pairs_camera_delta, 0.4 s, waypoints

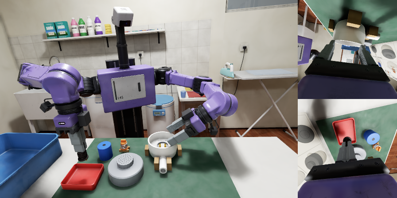R -212 148 486, 8 94 33, 9 -34 94, 5. L 84 134 585, -78 56 28, -9 35 -93, 75. Base. Camera 1281, -7 -94 -33

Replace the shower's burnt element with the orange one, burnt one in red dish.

R: position x=-10 y=+37 z=+7 rotation rx=+0.0 ry=-0.1 rz=+0.3 grip=-5 | L: position x=+1 y=+4 z=+0 rotation rx=-0.4 ry=+0.2 rz=-0.3 | base forward=+0 left=+0 turn_left=+0.0
